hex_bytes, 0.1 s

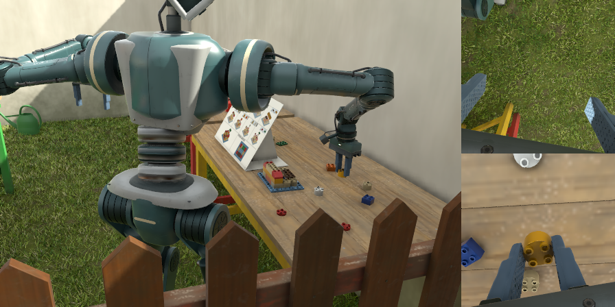R 413 575 1285, 5 100 3, -48 0 88, 30. L -484 370 1367, 0 100 0, -93 0 35, 110. Base. Camera 653, 1 37 93, 100 -2 0

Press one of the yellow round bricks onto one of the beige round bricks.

8598DD7F97DA80B657FFF800800800800800800000800800800
